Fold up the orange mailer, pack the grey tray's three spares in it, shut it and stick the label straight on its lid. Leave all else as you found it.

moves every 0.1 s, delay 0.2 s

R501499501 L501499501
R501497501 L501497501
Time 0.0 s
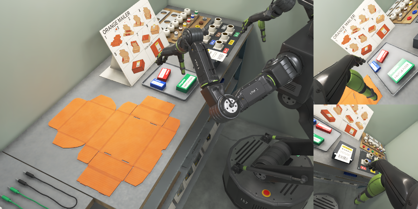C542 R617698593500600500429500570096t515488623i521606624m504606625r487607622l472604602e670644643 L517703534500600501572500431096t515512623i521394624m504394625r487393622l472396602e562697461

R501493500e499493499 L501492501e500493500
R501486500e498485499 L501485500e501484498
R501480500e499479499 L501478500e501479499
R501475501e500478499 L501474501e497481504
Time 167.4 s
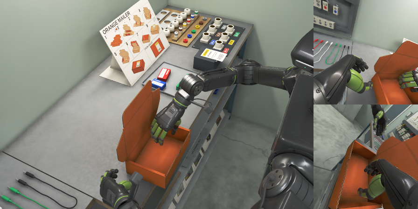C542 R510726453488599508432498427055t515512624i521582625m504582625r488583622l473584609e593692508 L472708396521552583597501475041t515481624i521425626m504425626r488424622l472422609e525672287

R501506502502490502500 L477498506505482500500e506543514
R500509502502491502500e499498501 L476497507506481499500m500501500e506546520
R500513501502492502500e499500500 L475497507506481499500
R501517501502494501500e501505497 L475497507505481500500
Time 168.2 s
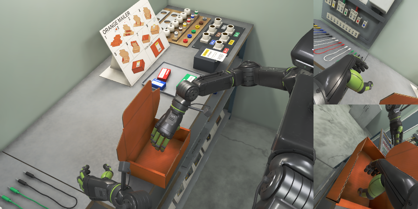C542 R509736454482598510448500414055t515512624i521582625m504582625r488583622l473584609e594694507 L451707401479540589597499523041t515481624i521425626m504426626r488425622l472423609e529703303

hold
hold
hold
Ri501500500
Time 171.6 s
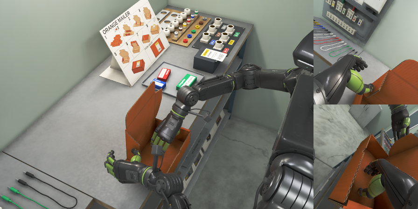C542 R509741454481598510448499415054t515512625i521581626m504582625r488583622l473584609e595696506 L473706417485537592599500516055t514489624i521419625m504418625r487418622l472416610e534713311

L502500515499517500500t502507500i500501500m500501500r500501500l500500499
L503501514500517499500t501497501m500502500l500502500
Rt501500500i501507500 L503501513500515499500t500493501i500503500m500503500r500503500l500503500
L502500513500514500500t500495501i500502500m500501500r500504500l500503500
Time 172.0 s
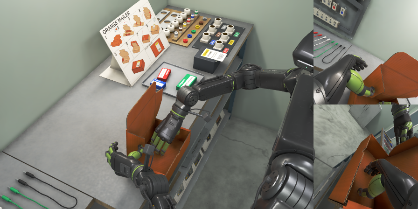C542 R509741454481598510448499415054t515512625i521581626m504582625r488583622l473584609e595696506 L475706423507537592600500492065t515497624i521417625m504417625r487416622l473415609e526705309

L502500514499513500500t500487500i500508500m500504500r500506500l500506500
Ri501508500 L501500513499512500500t501480498i500512499m500506499e478472505
Rt501500500 L501500513500511500500t502471495i500516498m500509499r500506500l500506500e479472507
L501501512500509500500t501479496i500513498m500510499r500506500l500505500
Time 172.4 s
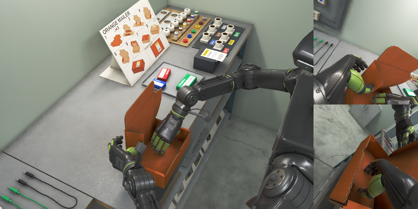C542 R509741454481598510448499415054t515512625i521581625m504582625r488583622l473584609e595696506 L477706429528537588595500469044t516483624i521425625m504422625r488423622l473421609e515691309

L501501511500508499500t501485496i500512497m500509499r500508500l500508500
L501500509499506499500t501488497i499515497m501510499r500508500l500508500
Rt501500500 L500499507t501487496i499514497m501509499r500510500l500510500
L501499506t501487496i500512497m500508499r500508500l500508500
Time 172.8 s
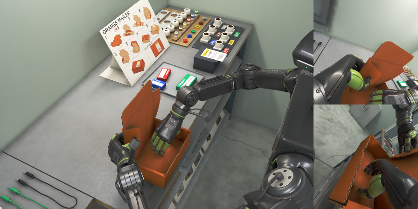C542 R509741454481598510448499415056t515512624i521583625m504582625r488583622l473584609e595696506 L477706432538537585591500459017t516466621i521436623m504432624r488430622l472428609e509684311

Ri501505500 L501499505t501494499i500506499m500504500r500507500l500507500
Ri501504500 L500499504t500502502i500502501m500501501r500506500l500506500
Ri501503500 L500499505t501499500i500503500m500501501
Lt501495499i500505499m500502500
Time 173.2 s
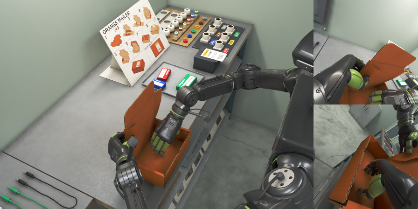C542 R509741454481598510448499415057t515511624i521584625m504582625r488583622l473584609e595696506 L477706434539538584591499458004t515461621i521443623m504441623r487440622l472438609e508683313

Ri501502500 Lt502490496i500506498
Lt502488495i500507497m500503499r500503499
Rt501501501 Lt502486494i499509496
Ri501501501 Lt502485494m500503498
Lt503482493i499513496m500507498r501505498l500503500
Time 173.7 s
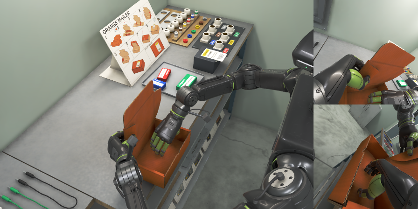C542 R509741454481598510448499415057t515511624i521584625m504582625r488583622l473584609e594696506 L477706435539538584591500458003t515462621i520444623m504443623r487443622l472441609e507683314

Ri501500501 Ll500504500
Rt501502500 L501500501500500500500i500514495
Rt500504500i500499500 Lt503480493i500514495m500507498
Rt500508499i500496499m500498500 Lt503485495i500511496m500505498r500503499
L501500499t502490498i500507498m500504499r500502499
Ri500496500 L501501497t501495498i500503498m500502499r500501500l500501500e500495496
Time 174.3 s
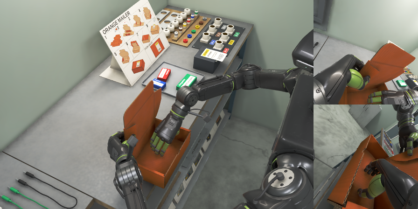C542 R509741454481598510448499415057t515510625i521583626m504582625r488583622l473584609e595696506 L477706435539537584591500458002t515462622i521445624m504444624r488444622l472444610e507683314

Rt501507500 L500501496t500499500i500501500m500501500
Rt501505500m500501500 L498500492t500501499i499498500m500498500r500498500l500498500
Rt501504500i500496500 L495500487t500500499m500499499r500499500
Rt501503500 L492500482t500500499m500499499r500499499l500498500
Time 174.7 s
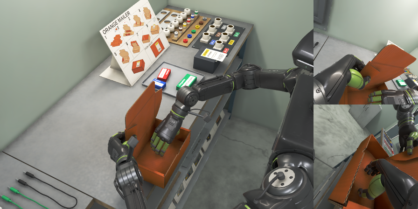C542 R509741454481598510448499415056t514511624i521585625m504580625r488583622l473584609e595696506 L477706434539537584591500458005t515464623i521445624m503444625r487443622l472444610e507682313

Rt501502500i501497500m500501500 L491500480i500500499m500499499r500499499
L488500475t500513500i500488499m500485500r500485500l500487500
L485500468t500515501i501485500m501484500r500486500l500489500
L483495462499500501500t500515502i501483501m501486501r500488500l500485499
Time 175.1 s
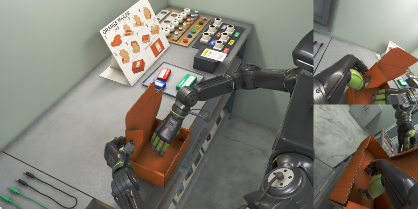C542 R509741454481598510448499415057t514510624i520584625m504581625r488583622l473584609e595696506 L474706427539537584591500458009t515466623i520442625m503441624r487442621l472441610e510682309

L485489462498500503500t500503501i500493501m500496501l500493499
L492477469494499506500t500502501i500497501m500498501r500496500l500492499
L501463481488499509500t500499500m500501500r500498500l500497500
R503512502 L508453489485499512500t500501500m501500500
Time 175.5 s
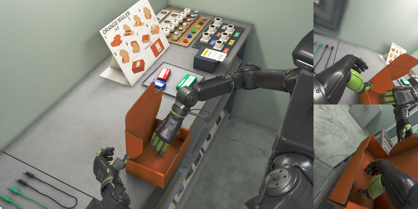C542 R509741454481598510448499415057t515510624i521584625m504581625r488583622l473584609e595696506 L467703409537541583591501459040t515481624i521425625m504425625r487426622l472425609e517679298

L510451491485498512500t500499500i500501500m500501500r500501500l500501500
Rt500503501 L509453492486498512500
L508457496485498513500
L508464504485499513500
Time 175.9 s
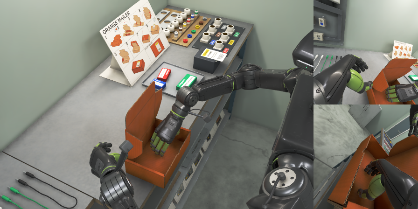C542 R509741454481598510448499415057t515510624i521584625m504581625r488583622l473584609e595696506 L470686404528560575591507460040t515481624i521425626m504426625r487425622l472423609e517667293

L507472514485500512500i500501500
Rt501504500 L506480522485501512500
L506485528485501512500e475488535
Rt501505500i500497500 L506489531485501512500e475487541
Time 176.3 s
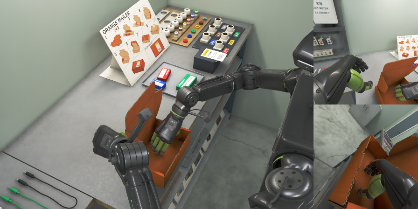C542 R509741454481598510448499415057t514510624i520583625m504581625r488583622l473584609e594696505 L473670405513581557590515458039t515480624i521426626m504426625r487426622l473424609e509661301

Rt501504500 L506490532485501513500e477488543
L506492532485502512500e480487545
L506492532485502512500e484483547
Ri501498501 L506493533485502512500e488479548
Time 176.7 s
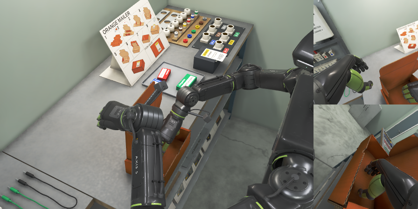C542 R509741454481598510448499415057t514510624i520584625m504581625r488583622l473584609e594696505 L475666417498593537586521453038t515480624i521427626m504426625r487426622l473424609e499655319

Rt501503501 L506493532485502512500e492479548
L505493524489501509500e495486535
R502511502 L503496511495500505500
Rt501503500i501497500
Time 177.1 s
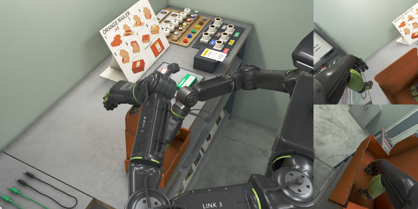C542 R509741454481598510448499415057t514510624i520584625m504581625r488583622l473584609e594696506 L476663429484597518581523446038t515480624i521427626m504426625r487426622l473424609e496648335

R502512501t501504500i500496500
Rt501505500
hold
L500500501
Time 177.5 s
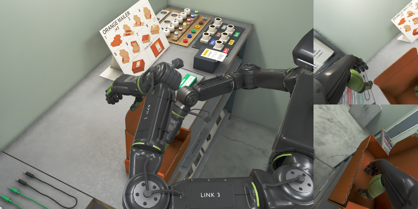C542 R509741454481598510448499415057t514510624i520584625m504581625r488583622l473584609e594695505 L477663431480597514580524445038t515480624i521427626m504426625r487426622l473424609e495646339

Rt501505500 L499501501
hold
Rt501504500 L499500500
hold
hold
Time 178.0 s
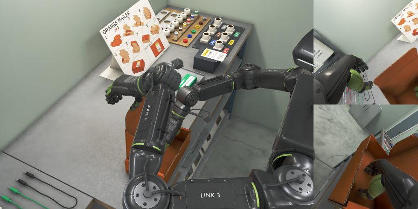C542 R509741454481598510448499415057t514511624i520584625m504581625r488583622l473584609e595695505 L476663431480597514580524445038t515480624i521427626m504426625r487426622l473424609e495647339

L508504516501501501500
L516510530502502503500
L515519527504502506500
L509526515506502508500i500501500r500503500l500503500
Ri501497500 L505529504507501508500t500494499i500504499m500502499e499520493
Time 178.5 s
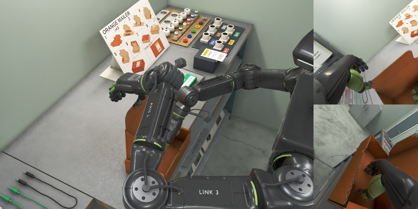C542 R509741454481598510448499415057t514511624i520584625m504581625r488583622l473584609e595696505 L480666439477596516578528444038t515480624i521427626m504426625r487426622l473424609e495649346

L503527499505500506500t500497500i500503500m500503500r500503500l500503500
L501517499t500494499i500504499
Lt500500501i500500501
Rt501504500 Lt500495500i500502500
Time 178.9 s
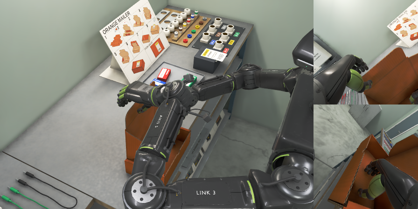C542 R509741454481598510448499415057t514511624i520584625m504581625r488583622l473584609e595696506 L482678441468592524574540446032t515477624i521430625m504428625r487429622l473427609e495657344

Lt500497500i500503500m500505500r500504500l500504500
Lt500495499m500503499
Lt500499500i500502500m500504500
Lt500496499i500502499m500500499
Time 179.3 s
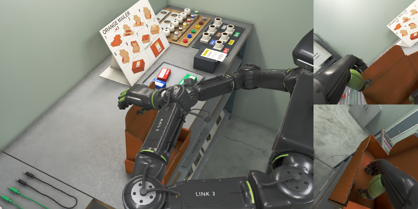C542 R509741454481598510448499415057t514511624i521584625m504581625r488583622l473584609e595696505 L482678442467592524574540446025t515473624i521433625m504431625r487431622l473429609e495657344

Lt500498500i500504500m500504500r500505500l500505500
Lm500504500
Lt500499501
Lt500499500i500501500m500499500
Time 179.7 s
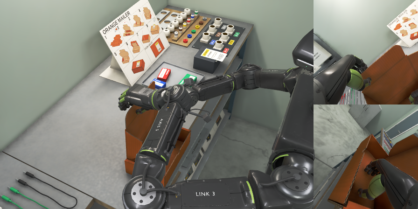C542 R509741454481598510448499415057t514511624i521584625m504581625r488583622l473584609e595696505 L482678442468592524574540446019t515469624i521436625m504435625r487435622l472433609e495657344

Lt501491498i500504499m500501500
Lt500498500i500501500
Lt500494498i500503499m500503499
Lt499505501i500498500m500499500
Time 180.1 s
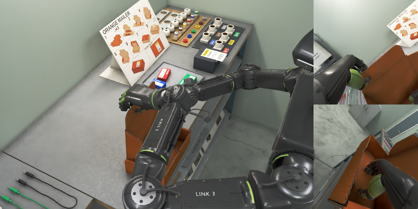C542 R509741454481598510448499415057t514511624i521584625m504581625r488583622l473584609e595696505 L482678442468592523574540446011t516464623i521440625m504437625r487438621l473435609e495657344

Lt500499500i500501500m500501500r500504500l500504500
Lt499501502i500502501m500503501
Lt500498501i500502501
Lt500500501m500502500
Lt501492498i500504499m500502499
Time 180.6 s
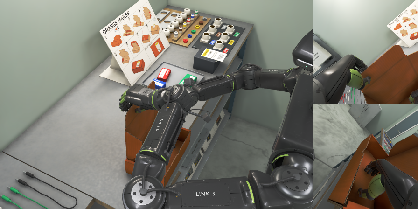C542 R509741454481598510448499415057t514511624i521584625m504581625r488583622l473584609e595696505 L482678442468592523574540446011t515465624i521440625m504438625r487441622l473438609e495657344

Lt500499500i500501500m500501500
L500500500501500500500t500495498i500503499m500501500r500505500l500505500
L501500500502500502500t501490496i500506498m500503499
L501500499503500504500t502481492i499511496m500505498l500505500
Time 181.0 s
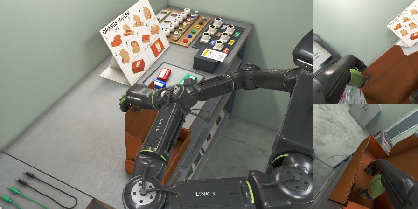C542 R509741454481598510448499415057t514511624i521584625m504581625r488583622l473584609e595696505 L482678442467592524574540446005t516462624i521442625m504441625r487442621l473440609e495657344

L502500499506500508500t502482493i499511496m500505498r500502500
L502501499509500512500
L503501498511501515500i500512496
L504501498512501515500i500513495m500503499r500501500l501502499
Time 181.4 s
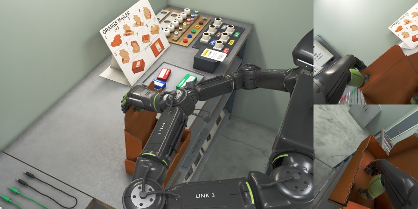C542 R509741454481598510448499415057t514511624i521584625m504581625r488583622l473584609e595696506 L482678441462588528571547448000t516458622i520443625m504445624r487446622l472445609e495659342

L505502497512500515500t501484493e503517494
L506502497512500515500e503518493
L506503497512500516500e504521494
L505503497513500516500e505522495
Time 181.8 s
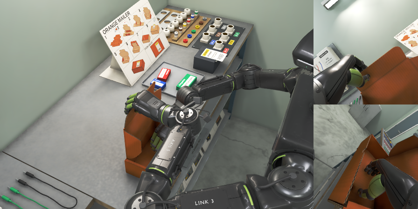C542 R509741454481598510448499415057t514511624i521584625m504581625r488583622l473584609e595696506 L483679441442570542556572459000t516459623i521443625m504445624r487447622l473444609e496668338

L506504497513500516500e506522497
L506505497513500516500e506522498
L506507497513500516500e506521500
Rt501503500 L506508496513499516500
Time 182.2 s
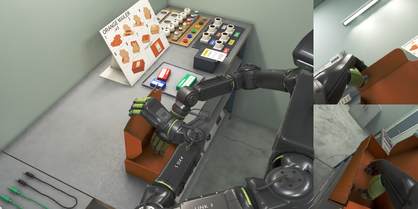C542 R509741454481598510448499415057t514511624i521584625m504581625r488583622l473584609e595696506 L485680440430550551540587470000t515459623i521443625m504446624r487447622l473444609e498675337

L508511496513499515500i499512495r501503499l501502499
L509515495512500515500
L509521495509500512500
L508526496507500508500t502487495i499508497m500502499l500502500e508517506
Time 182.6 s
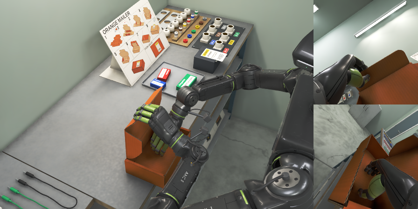C542 R509741454481598510448498415057t514511624i520584625m504581625r488583622l473584609e595696506 L489682438421524557519597486000t515459623i521444625m504445624r487447622l473442609e501684337

L508523500t501497499i500503499m500501500r500502499l500501500
L507518505t500502500i500499500m500500499r500500499l500498500
L504518507498500498500t500504500i500496500m500498499r500498499l500495500
R502512502 L501519507497500496500t500502500i500499500m500501499r500502499l500498500
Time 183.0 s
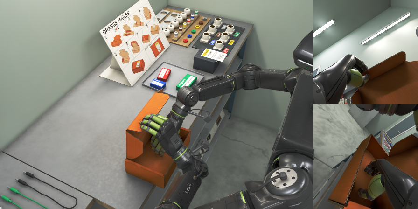C542 R509741454481598510448498415057t514511624i520584625m504581625r488583622l473584609e595696506 L493689436420506559505600496000t514458622i521444625m504444624r487445623l473443609e504691339

Rt501503501 L497520505496500495500t500503501i500499500m500500499r501501499l499497500
L494521505496500494500t500508501i500494500m500495500r500493499l500492500
Rt501503501 L492522505495500493500t501517501i500486500m501488499r501487499l499486500
L490523506495500493500t501511501i500493500m501496499l500494500e500501503
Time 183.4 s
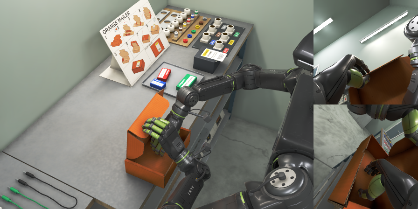C542 R509741454481598510448498415057t514510624i520584625m504581625r488583622l473584609e595696505 L494697438420511559509599493008t514463623i521441625m503438625r487439623l473439609e506695341

Rt501503500 L488521507495500494500t501515500i500488500m502490498r501487497l500489500
L489517506495500494500t500506500i500495500m501496499r501493497l500494500
L502506498495499493500t500507500i500493500m501495499r500495499l500492500
Rt501504500 L515495491495499493500i499497500r500500501
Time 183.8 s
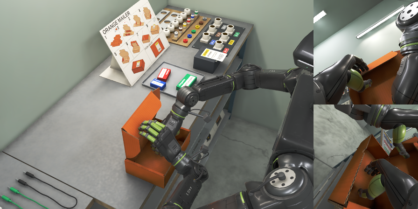C542 R509741454481598510448499415057t514511624i520584625m504581625r488583622l473584609e594696505 L491704439421520558516598488035t515477624i521429625m504424625r488426622l473428609e506695341

L520486489496500495500m500502500r500502501
L518481490i499499500m500503500r500502501e498495495
L517478491499500499500m499504500e497494498
L515478492i500501500r500502500e497495499
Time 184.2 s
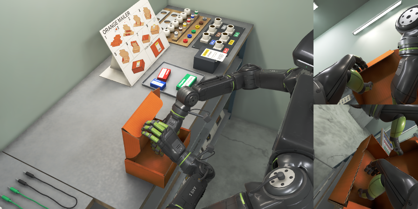C542 R509741454481598510448499415057t514511624i520584625m504581625r488583622l473584609e595696506 L496703437423530557524595483048t515483624i521421625m505419625r488421621l473420609e506695338

L509486495m499502501r500501500
Li501502500
Rt501503500
L499500501i500501500
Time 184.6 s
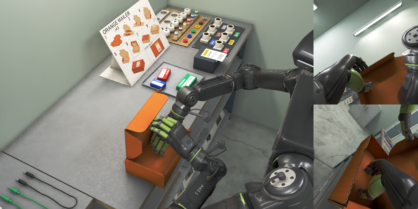C542 R509741454481598510448499415057t514511624i520584625m504581625r488583622l473584609e595696506 L503695433424531556525595482046t515483624i521422625m504422625r488423622l473420609e505693338

hold
hold
hold
R506490501501500498500 L500501498497504498500
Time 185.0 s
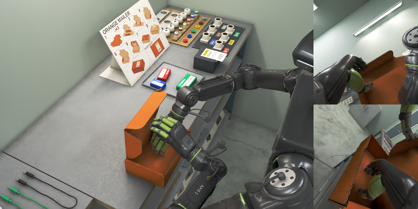C542 R509741454481598510448498415057t514511624i520584625m504581625r488583622l473584609e595696506 L503695434423531556525595482046t515483624i521423625m504422626r488423622l473420609e505693338

R512467500t501503501 L500502495494509497500
R517451500501500499500t500499500i500499500m500501500 L501501492493511496500
R525453501t500498500 L503500491493510496500
R527461505498503499500t500498500 L503500492493510497500
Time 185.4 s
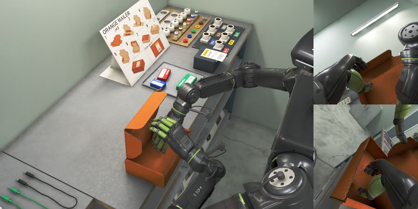C542 R512732454483598511448500415053t515513624i521581625m504581625r488583622l473584609e595691509 L502696433429537561526593474045t515483624i521423625m504422626r488423622l473420609e504688330

R524472509495505498500t500500501r500499500 L502501493493511497500
R516482512492508498500m500499500 L502502494492511496500
R508488514490511497500t500501500m500500501l499499500 L501502494492511496500e501476478
R504492515489512496500i500499500m500499500 L501502494493511496500e502477479
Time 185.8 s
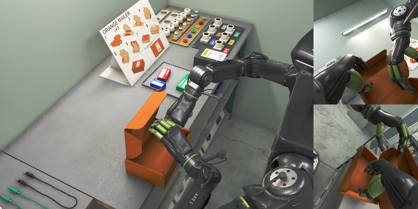C542 R522717457485599508443498418055t515511624i521582625m504582625r488582622l473584609e604686515 L503697430442547566526588460045t515483624i521423625m504422626r488423622l473420609e503679320

R502493516488513496500m500500501r500499500 L501502493493510497500e503479478
R501495516488513497500t500505500i500497500m500498500 L501501493493510497500
R500495516488513497500t500501500i500499500m500499500r500499500l500499500 L501501494493511496500t500499500m500501500
R500496516487514496500m500499500 L501502494493511496500
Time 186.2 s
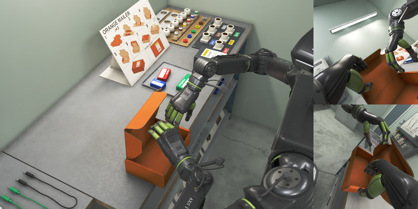C542 R524714462490599495431489429054t515512624i521581625m504582625r488582622l472583609e609685516 L504699427454556568524582448045t515483624i521423625m504422626r488423622l473420609e504672313

R500496516487514496500t500501500i500499500r500499500 L501502494493511497500
R501496516488514497500t500499500i500499500m500499500 L501502494493510497500
R501496515488514497500t500501500r500499500l500499500 L501502495493510496500
R501496515488514496500m500499500 L501502495492509496500
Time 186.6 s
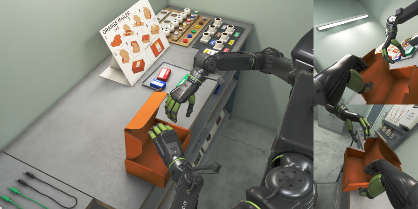C542 R524713469493597477417482448051t515514624i521580625m504581626r488581622l472583609e616685517 L505700425468566568519575437044t515483624i521423625m504423626r488423622l473420609e507665305

R500496516488513496500r500499500l500499500 L501502496492508496500
R500496516487513497500t500506500i500497500m500498500l500499500 L501503497492507496500
R501497516487514497500t500501500i500499500m500499500r500498500l500499500 L502504498492506496500t500499500m500501500r500501500l500501500
R502497516488514497500t500505500i500497500m500498500l500499500 L502504499492505497500t500500501i500501500
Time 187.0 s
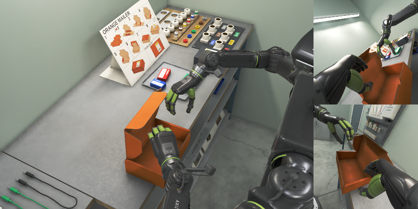C542 R524711475492592462407479470049t515515624i521579625m504580626r488580622l472582609e622685518 L505701423482575564514566426044t515483624i521423625m504423626r488423622l473420609e509659302

R502496515488514496500t500499500i501500500l500499500e512494502 L502504500492504497500t500500501
R501496515487513496500i501500500l500499500e511494502 L502505500491503496500t500501500
R501496515488513497500i500501500m500499500r500499500l500499500 L501506501490501497500t500499500
R501497515488514497500i499500500l500499500 L501507503490499497500
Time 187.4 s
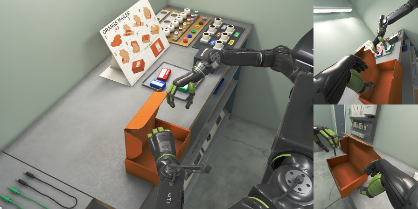C542 R524709482486583445402481497044t515518624i521577625m504577625r488578622l472580609e629683519 L506704422492583554512555417043t515483625i521424625m504424626r488423622l473421609e506649306

R501496515487514497500t500501500r500499500l500499500 L502507504490498497500
R501496515488514497500i500499500l500499500 L502508505490497497500
R501497514488514497500r500499500l500499500 L501508506489495498500i500501500r500501500l500501500
R500497514489514497500i500499500m500499500 L501509507489494498500
